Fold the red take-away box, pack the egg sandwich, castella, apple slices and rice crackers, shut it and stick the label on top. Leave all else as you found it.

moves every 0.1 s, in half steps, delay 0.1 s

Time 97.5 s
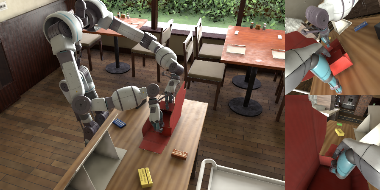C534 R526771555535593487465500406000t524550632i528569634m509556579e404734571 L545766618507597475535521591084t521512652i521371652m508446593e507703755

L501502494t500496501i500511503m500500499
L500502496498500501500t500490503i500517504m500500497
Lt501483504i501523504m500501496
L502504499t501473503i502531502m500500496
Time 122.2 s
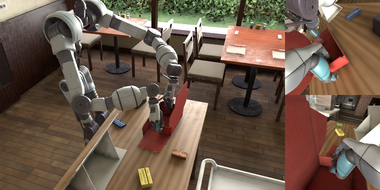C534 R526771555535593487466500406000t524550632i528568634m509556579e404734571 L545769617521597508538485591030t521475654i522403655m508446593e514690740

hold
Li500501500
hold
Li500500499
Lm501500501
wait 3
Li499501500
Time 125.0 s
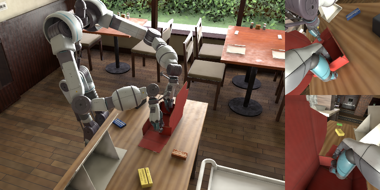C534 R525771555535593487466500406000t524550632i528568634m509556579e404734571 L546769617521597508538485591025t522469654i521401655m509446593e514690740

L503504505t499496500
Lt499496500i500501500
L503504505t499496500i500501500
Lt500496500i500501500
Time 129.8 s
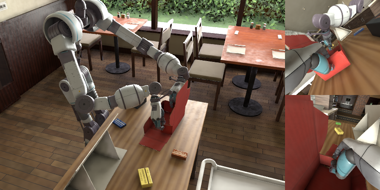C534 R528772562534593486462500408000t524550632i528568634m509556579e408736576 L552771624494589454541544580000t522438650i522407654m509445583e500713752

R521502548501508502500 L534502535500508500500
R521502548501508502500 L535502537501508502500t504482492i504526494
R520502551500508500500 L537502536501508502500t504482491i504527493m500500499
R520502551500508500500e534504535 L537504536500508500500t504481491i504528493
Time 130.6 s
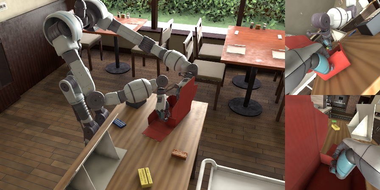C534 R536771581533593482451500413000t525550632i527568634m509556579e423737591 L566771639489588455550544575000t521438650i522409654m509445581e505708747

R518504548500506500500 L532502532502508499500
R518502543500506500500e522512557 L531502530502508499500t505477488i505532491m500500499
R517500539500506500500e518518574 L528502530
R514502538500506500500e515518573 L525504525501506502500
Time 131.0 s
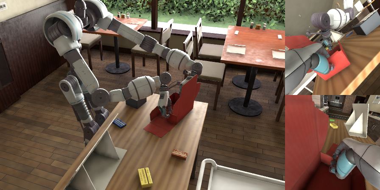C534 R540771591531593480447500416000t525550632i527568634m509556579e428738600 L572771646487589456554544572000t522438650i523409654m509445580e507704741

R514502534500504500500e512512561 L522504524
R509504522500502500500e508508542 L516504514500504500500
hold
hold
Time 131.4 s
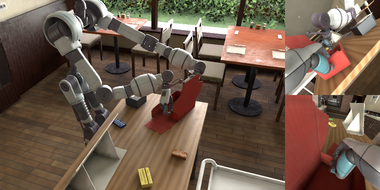C534 R542771597530593479443500418000t525550633i527569634m509556579e431741613 L577771651485589456556544570000t523438650i524410654m509445579e509700735

hold
R501504502
R501510502
R499516503
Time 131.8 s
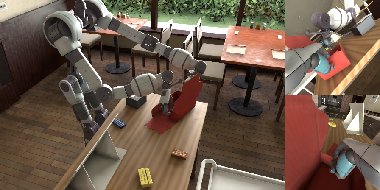C534 R542772598530593479443500418000t525550633i527569634m509556579e431741614 L577771651485589456556544570000t523438650i524410654m509445579e510700734

R497522502
R498524501 L498502497502500499500t503483492i502524494
R498524501 L500498496510500494500t501494498i500508499
L502492496518500487500t501500500i500499500
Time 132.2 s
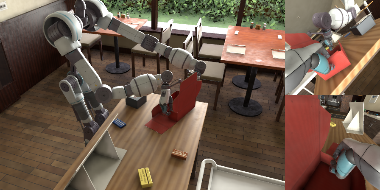C534 R542773598531593479443500418000t526550632i528569634m509556579e431742614 L577771651486589457557543570000t523438650i523410654m509445579e509700735

L502490496523500481500t501500500e509486553
L501490497525500480500t500500499e511480552
L503490501525500480500t500501499i500501500e512476542
L506492501525500480500t500503500i500499500e511476533
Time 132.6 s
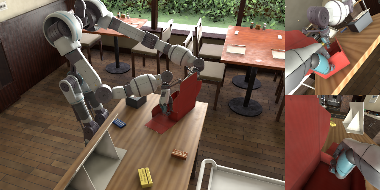C534 R542773598531593479443500418000t527550632i528569634m509556579e430742614 L577770651496596471561525575000t523440650i523407655m509445579e511697744

L508492505525500480500t499512502i500495500m500501504
L508492505522500482500t499521503i499492500m500500507
L511496507514500489500t499523502i499493499m500500507
L513498509t500520501i499496499m499500507
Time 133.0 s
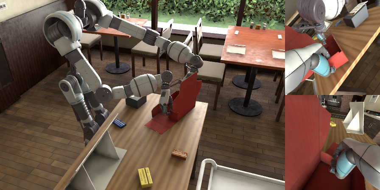C534 R542773598531593479443500417000t527550632i528569634m509556579e430742614 L578768653510599488563503578009t522451652i522398655m509446583e513692749

L511500507t500513501i499499500m499501506
L510500505t500508501i499502501m500500505
Li500505501
Li500507501
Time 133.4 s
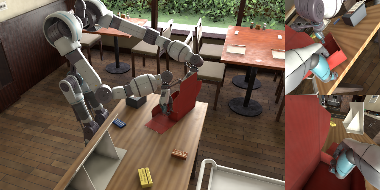C534 R542773598531593479443500418000t527550632i528569634m509556579e430742614 L579768655512599490563500578033t522472653i521390654m508446592e513692750

Li500509500
Li500510500
Li500510500
Li500511500
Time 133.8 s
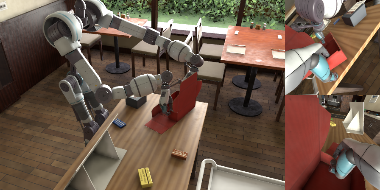C534 R542773598531593479444500417000t527550632i528569634m509556579e430742614 L579768654512599490563500578035t522473654i521392654m509445593e513692750

hold
Li501512500
hold
Li502512500
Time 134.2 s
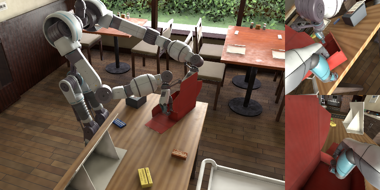C534 R542773599531593479444500417000t527550632i528569634m509556579e430742614 L579768654512599490563500578033t522473654i520394655m509445593e513692750

hold
Li501512500
Li501512499
Li501511499
hold
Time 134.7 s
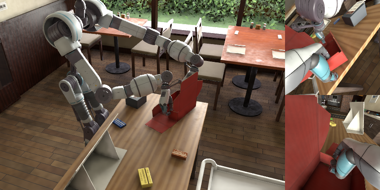C534 R542773599531593479444500417000t527550632i528569634m509556579e430742614 L579768654512599490563500578031t522473654i521399655m509445593e513691750

hold
Li501508500
Li501507500
hold
Li501507500
Li501507500
Li501506500
hold
L504502502
hold
Li501506499
hold
Li501505499
hold
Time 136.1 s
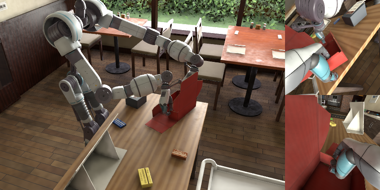C534 R542773599531593479444500417000t527550632i528569634m509556579e430742614 L580768654512599490563500578031t522473654i522398654m509445593e513691750

Li500505500
hold
hold
hold
hold
Li501506501
hold
hold
Li500505500
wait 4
Li501505499
hold
hold
hold
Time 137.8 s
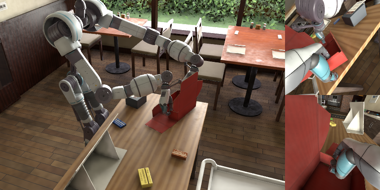C534 R542773599531593479444500417000t527550632i528569634m509556579e430742614 L580768655512599490563500578032t522473654i521397654m509445593e513691750

hold
Li500504500
hold
hold
hold
hold
hold
hold
Li501505501
hold
hold
hold
hold
hold
Li500505499
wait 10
Li501504500
hold
R499524498
R499530498
R501532497 L504502502504500495500
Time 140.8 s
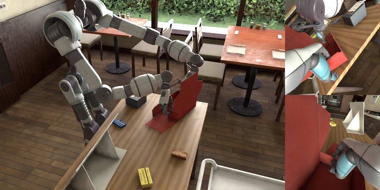C534 R542773599531593479444500417000t527550632i528569634m509556579e430742614 L580768655512599490563500578032t522473654i522397654m509445593e513691750

R500532496 L507500503513500490500
R498532497 L508498505520500483500i500505501
L510498505523500481500
L511500507519500486500
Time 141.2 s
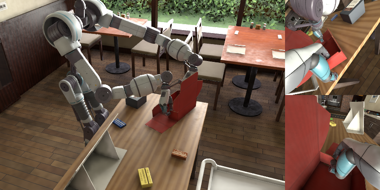C534 R542774599531593479444500417000t527549631i528569633m509556579e430742615 L580767655521598500562487577033t522473654i521394655m509445593e514689751

L513504509i501510500
L514508510i501512500
Li501513500
Li502515500
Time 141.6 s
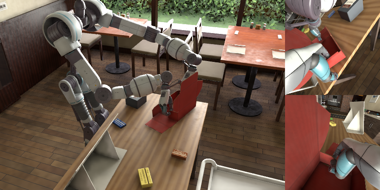C534 R542774598531593479444500417000t527549631i528569633m509556579e430742615 L580766656524597505562481576035t522473654i520391655m509445593e515687751

R501530497 Li502516500
Li502517500
Li502518499
Li502519499
Li503520499
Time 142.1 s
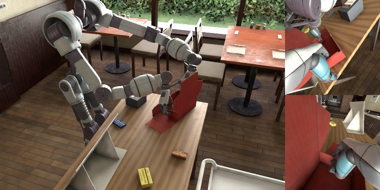C534 R542774599531593479444500417000t527549632i528569633m509556579e430742615 L580766656524597505562481576034t522473654i521394654m509445593e515687751

Li502513499
Li502511499
L505502504502500499500i501509500
L505504504i501508500
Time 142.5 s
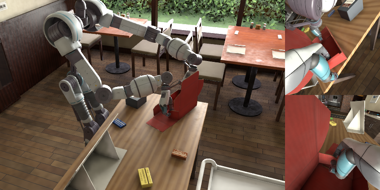C534 R542776599531593479444500417000t526550632i528569634m509556579e430743615 L581766657525597505562480576029t522473654i522402654m509445593e515687751

Li501507500
Li501506500
Li501505500
Li500504500
L502506503
Li500503500
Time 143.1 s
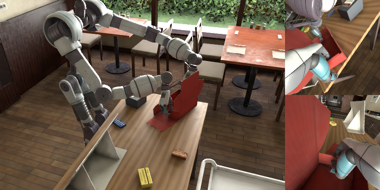C534 R542776599531593479444500417000t526550632i528569634m509556579e430742615 L582766657525597505562480576030t522473654i522401655m509445593e515687751

hold
Li501502499
hold
Li501502500
Li500502500
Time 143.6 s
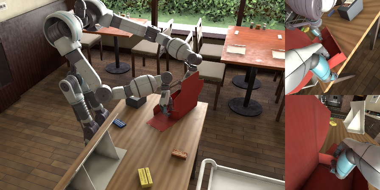C534 R542776599531593479444500417000t526550632i528569634m509556579e430742615 L582766657525597506562480576031t522473654i522399654m509445593e515687751

Li500502500
Li500502500
hold
Li501501500
hold
hold
Li500501501
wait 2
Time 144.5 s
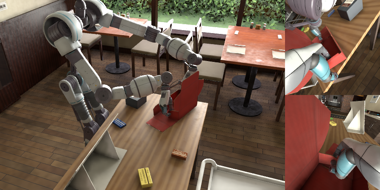C534 R542776599531593479444500417000t526550632i528569634m509556579e430742615 L582766657525597506562480576032t522473654i522397654m509445593e515687751

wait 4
Li500502499
hold
hold
Li500502500
hold
hold
hold
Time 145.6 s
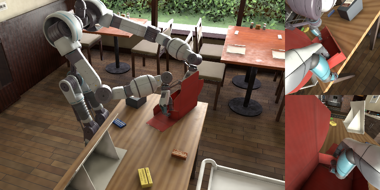C534 R542776599531593479444500417000t526550632i528569634m509556579e430742615 L582767657525597506562480576032t522473654i521397654m509445593e515687751

hold
hold
hold
Li501503501
hold
hold
Li500503500
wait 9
Li500502499
hold
hold
hold
hold
hold
Lm499500500
Li501502501
hold
Li500503501
hold
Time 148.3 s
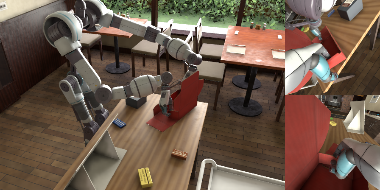C534 R542776599531593479444500417000t526550632i528569634m509556579e430742615 L582767657525597506562480576032t522473654i522397655m508445593e515687751

Lm501500500
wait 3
L507506503
L510508508
L512508511i501503499e503494501
L513508509
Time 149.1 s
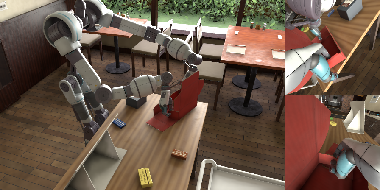C534 R542776599531593479444500417000t526550632i528569634m509556579e430742615 L582767658525597505562480576032t522473654i521396655m509445593e515687751

L511510507
L506518506i501508500
L506526506
L506534506i501509500m499500501
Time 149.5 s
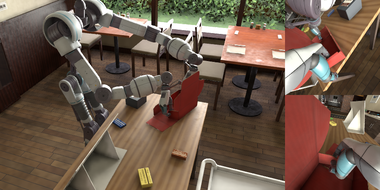C534 R542775599531593479445500417000t526550632i528569634m509556579e430742615 L583767658525597505562480576034t522473654i521394654m509445592e515686751

L506544506
L505550508506498499500i500508500m499500503
L506550510513498494500
L507548512518500491500
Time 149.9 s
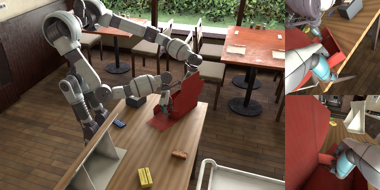C534 R542775599531593479445500417000t526549632i528569634m509556579e430742615 L583768657525597503562482577030t522473654i522399654m508446589e514688751

L506548510516500492500i500503501m500499506
L506548510i500502501m500499507
L505542508508498502500i500501500m500497509
L505536508503500505500m499497510
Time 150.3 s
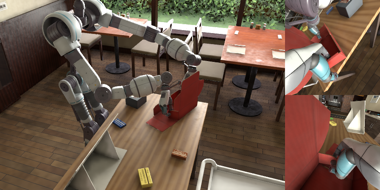C534 R542775599531593479445500417000t526549632i528569634m509556579e430742615 L582768657529596506561477576029t522473654i522401655m509448587e515687751

L504534507i499500500m499496511
L504534507507500500500i500499500m499496511
Lm499497510
Lm499496510
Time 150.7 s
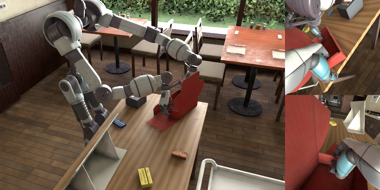C534 R542776599531593479445500417000t526549632i528569634m509556579e430742615 L583768657526597503561481577030t522473654i521399655m509448590e515688751

hold
Li499500500m499495509
Lm500495509
Lm500494509
Li500501500
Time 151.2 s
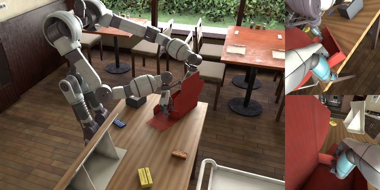C534 R542775599531593479445500417000t526549632i528569634m509556579e430742615 L583768658526597503561481577031t522473654i521397655m509447592e515688751

hold
L499538498i501502500
hold
Lm499495507
hold
hold
Li501503499m499495507
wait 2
Lm499495508
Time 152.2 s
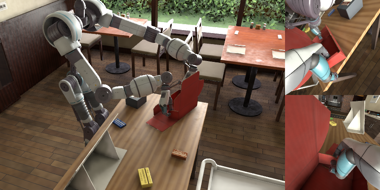C534 R542775599531593479444500417000t526550632i528569634m509556579e430742615 L583768658526597503561481577032t522473654i522397654m509446592e515688752

hold
Li500502501
Lm499496508
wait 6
Lm500497507
hold
hold
Li499502500
hold
hold
Lm500497507
hold
hold
hold
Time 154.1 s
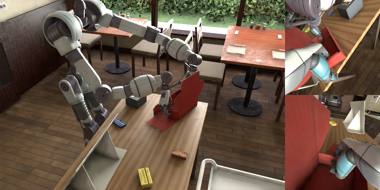C534 R542775599531593479444500417000t526550632i528569634m509556579e430742615 L583768658526597503561481577032t522473654i521398655m509446593e515688752

L499526498i501502500
L498516497t500509500i501492500m499498507
L496506493t500512500i501486500
L493500493t500512500i501485500
L491498489i500493500e504486495
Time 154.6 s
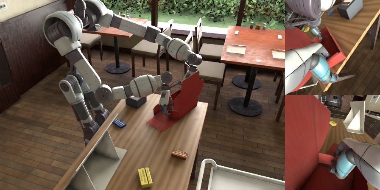C534 R542775599531593479444500417000t526550632i528569634m509556579e430743615 L582767658526596505561480576043t522480654i521389655m508445597e515687752

L489496486i499500500m500499502
L489500486i500503500m500500498
L490506487i500503500m500501495
Li500502500m500502494
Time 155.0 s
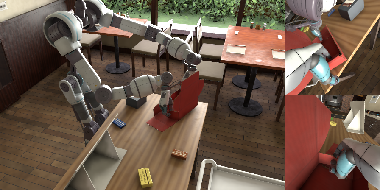C534 R542775598531593479444500417000t526550632i527569634m509556579e430742615 L581765655527596507561478576053t521487654i521383655m508444599e516685752

hold
L498510501
hold
hold
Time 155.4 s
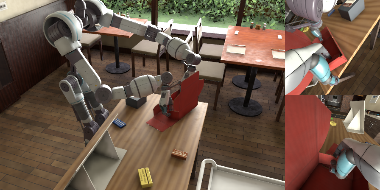C534 R542776599531593479444500417000t526550632i527569634m509556579e430742615 L580765654527596507561478576052t521487654i521385655m508446594e516685751

hold
hold
Li501500500
hold
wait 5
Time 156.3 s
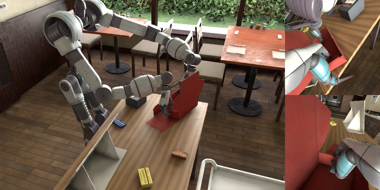C534 R542776599531593479444500417000t526550632i527569634m509556579e430742615 L580766655526596507561478576052t521487654i522385655m508446594e515685751

hold
hold
hold
Li500501500
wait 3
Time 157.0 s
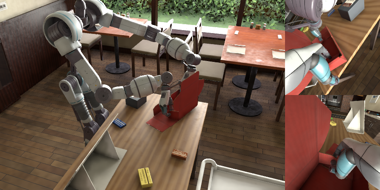C534 R542776599531593479444500417000t526550632i527569634m509556579e430742615 L580766655526596507561478576052t521487654i522385655m508446594e515685751

hold
hold
Li499500500
hold
hold
hold
hold
Li501500500
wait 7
Li500501500
hold
hold
hold
Li500501501
hold
hold
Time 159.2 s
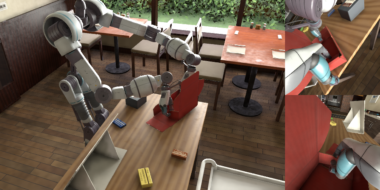C534 R542776599531593479444500417000t526550632i527569634m509556579e430742615 L580766655526596507561478576052t521487654i521384655m508446594e515686751

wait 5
Li501500499
hold
Li500500499
hold
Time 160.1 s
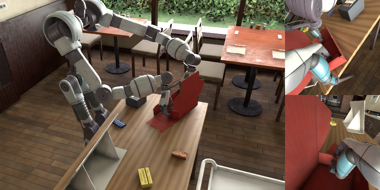C534 R542776599531593479444500417000t526550632i527569634m509556579e430742615 L580766655526596507561478576052t521487654i522384654m508446594e515686751

hold
Li500501501
hold
hold
hold
hold
hold
hold
hold
hold
hold
hold
hold
hold
Li500501500
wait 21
Li499500500
Li499500500
Li500500501
Li501500500
Li501501500
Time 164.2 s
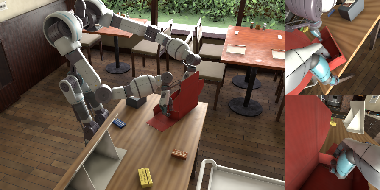C534 R542776599531593479444500417000t526550632i527569634m509556579e430742615 L580766655526596507561478576052t521487654i521384655m508446594e515686751

hold
hold
hold
hold
hold
hold
Li500501500
hold
hold
hold
Li500502500
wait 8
Li501501501
hold
hold
hold
L506506491492506510500t500502500i500499500
L511508484481512519500t500496500i500505501m501500498
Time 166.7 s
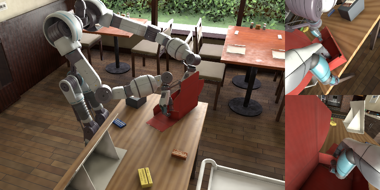C534 R542776599531593479444500417000t526550632i527569634m509556579e430742615 L580766655526596506562478576052t521487654i522385655m508446593e515686751

L509512485474510523500i500505500m501500497
L506512491474504523500t500495499i500505500m500500496
L502512499474502523500t500495499i500504500m500500497
L502508499476500522500t500501500i500497499m500500503
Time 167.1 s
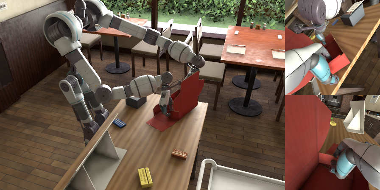C534 R542776599531593479444500417000t526550632i528569634m509556579e430742615 L580768651510599488567502574045t522483653i522390655m509445590e514690744

L502508499478500521500t500501500i500500499
L502506496479500520500t500499500i500504499
L500508496481500519500i500508500
L499508494483500518500t500497500i500510500
